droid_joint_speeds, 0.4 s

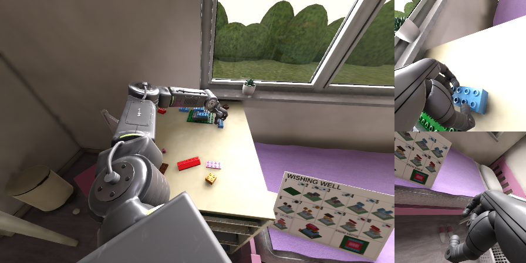R joints 118 104 -116 112 83 -57 2, 420 -469 887, 0 0 -100, 99 14 0, 22, tips 14 15 90, 13 63 92, 5 37 62, -8 34 55, -18 33 50. L joints 103 74 -121 81 87 -36 16, 563 492 833, 1 0 -100, -100 -6 -1, 20, tips 13 -16 91, 14 -60 91, 5 -37 62, -8 -34 55, -18 -33 50. Torso joints 621. Base. Head 55 41. Camera 101 69 1299, 43 62 -66, 82 -57 0

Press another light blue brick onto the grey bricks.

[0.00, 0.00, 0.00, 0.00, 0.00, 0.00, 0.00, 0.72, 0.000, 0.000, 0.000, 0.000, 0.000, 0.000, 0.000, 0.000, 0.000, 0.000, 0.000, 0.000, 0.000, 0.000, 0.000, 0.00, 0.00, 0.00, -0.01, 0.01, 0.00, -0.01, 0.97, 0.000, -0.010, 0.000, 0.002, 0.012, -0.003, 0.000, 0.000, -0.005, 0.000, 0.000, -0.003, 0.002, 0.000, -0.003, 0.000, 0.000, 0.000, 0.000, 0.00, 0.00]
